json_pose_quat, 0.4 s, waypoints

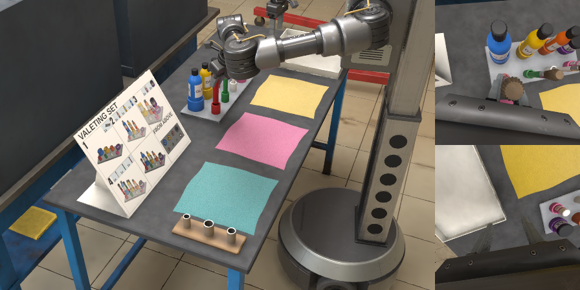R 393 -331 192, 0 0 -100, 35 94 0, 59. L 563 86 151, 36 -24 -90, -56 -83 0, 21. Base. Camera 217 1698 1110, 16 -78 -60, -98 -21 0
{"right": {"position": [0.393, -0.331, 0.192], "rotation": [0.001, 0.176, 0.984, 0.001], "gripper": 0.059}, "left": {"position": [0.563, 0.086, 0.151], "rotation": [0.065, 0.933, -0.284, 0.211], "gripper": 0.021}, "base": [0.000, 0.000, 0.000]}

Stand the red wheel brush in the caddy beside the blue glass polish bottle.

{"left": {"position": [0.562, 0.085, 0.143], "rotation": [0.062, 0.934, -0.281, 0.210], "gripper": 0.017}, "base": [0.000, 0.000, 0.001]}
